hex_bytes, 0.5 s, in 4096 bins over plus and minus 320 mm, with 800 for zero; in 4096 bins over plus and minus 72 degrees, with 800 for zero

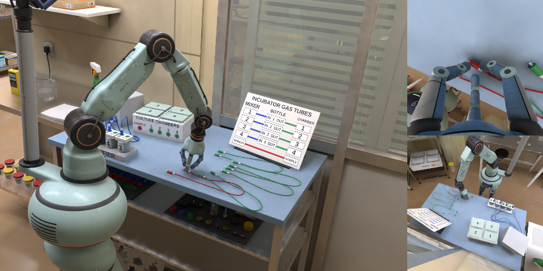R -22 865 1564, -20 97 16, 74 26 -62, 20, tips 0 -18 147, 16 9 147, -16 9 147. Base. Camera 897, 2 42 91, 100 -5 0

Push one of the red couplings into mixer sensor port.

809808839800800800DC3800800800800800800800800800800800800
